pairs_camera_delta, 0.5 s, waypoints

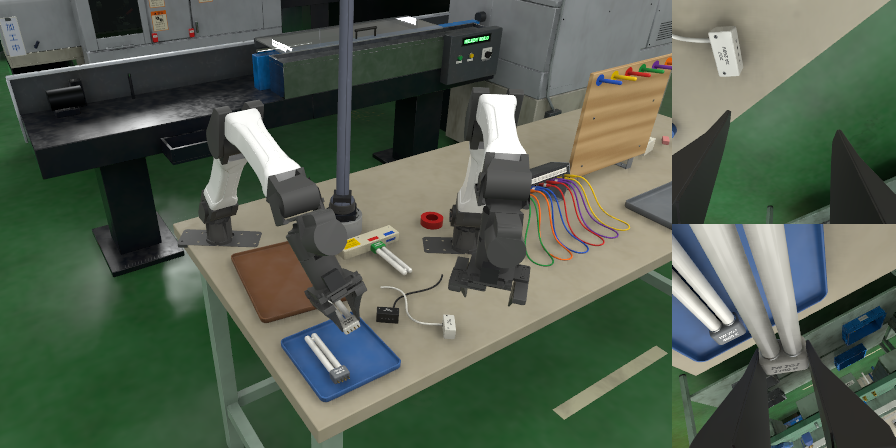R 21 174 1019, 47 87 15, 84 -50 20, 31. L 277 130 1039, -1 88 47, 94 17 -30, 75. Camera 779, 0 -85 -53

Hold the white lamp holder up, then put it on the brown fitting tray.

R: position x=-14 y=-69 z=-6 rotation rx=+15.3 ry=+19.6 rz=-21.3 grip=-10 | L: position x=-19 y=+5 z=+19 rotation rx=-0.6 ry=+23.8 rz=+14.2
